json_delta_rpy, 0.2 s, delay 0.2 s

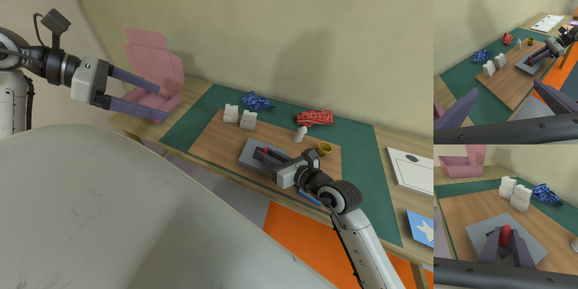R 489 91 61, 43 76 -49, 87 -49 0, 26. L 308 386 268, 68 -41 -60, -51 -86 1, 128. Base. Camera 130 45 512, 49 37 -79, 60 -80 0

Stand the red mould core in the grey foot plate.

{"right": {"position": {"x": 0.0, "y": 0.1, "z": 4.0}, "rotation": {"roll": -0.5, "pitch": 0.1, "yaw": 0.0}, "grip": 0.29}}
